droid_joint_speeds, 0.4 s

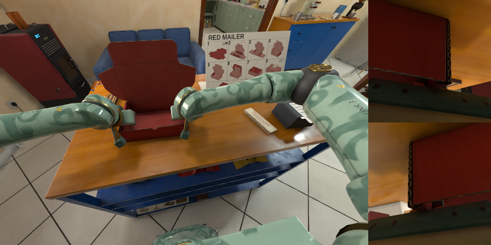R joints 101 28 -101 113 78 -96 124, 553 -87 29, 58 -2 -81, 5 100 1, 9. L joints 96 42 -95 116 74 -89 106, 564 153 28, 57 -3 -82, 4 100 0, 9. Torso joints 247. Base. Head -11 49. Camera 182 -14 418, 65 -13 -75, -19 -98 0

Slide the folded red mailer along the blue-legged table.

[-0.03, 0.45, 0.02, 0.18, -0.13, 0.18, -0.30, 1.00, -0.01, -0.43, 0.00, -0.19, 0.07, -0.20, 0.27, 1.00, 0.000, 0.000, 0.000, 0.000, 0.00, 0.00]
